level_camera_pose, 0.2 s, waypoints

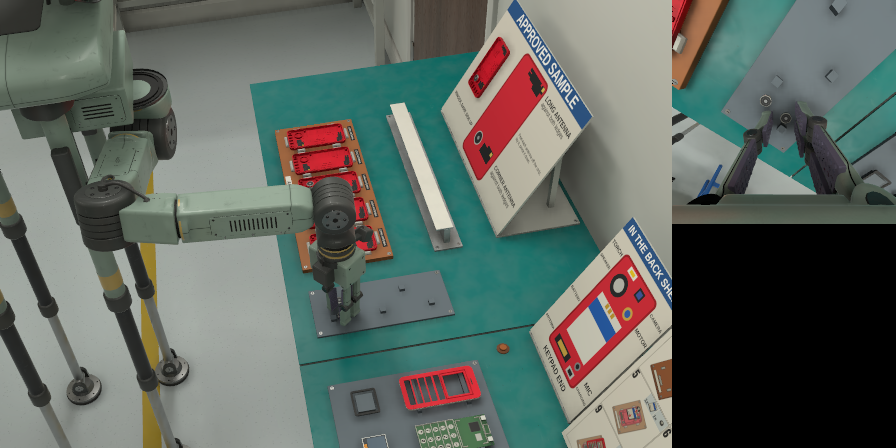R -53 1174 998, 0 100 0, 76 0 -65, 28. Base. Camera 1203, -4 70 72, 100 5 0
R487794499500600500576500435028 B500500500

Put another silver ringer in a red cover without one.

R487795499500600500577500436028
